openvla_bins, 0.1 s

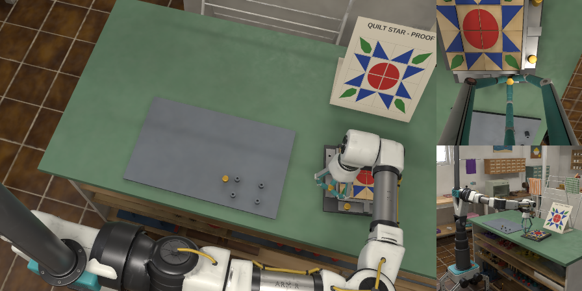R 335 123 1366, -1 41 91, -59 73 -33, 12, tips 0 -11 198, 12 7 199, -10 7 199. Base. Camera 1333, 0 -41 -91

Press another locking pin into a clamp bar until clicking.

128 129 130 128 128 128 35 128 128 128 128 128 128 128 128 128 128 128 128
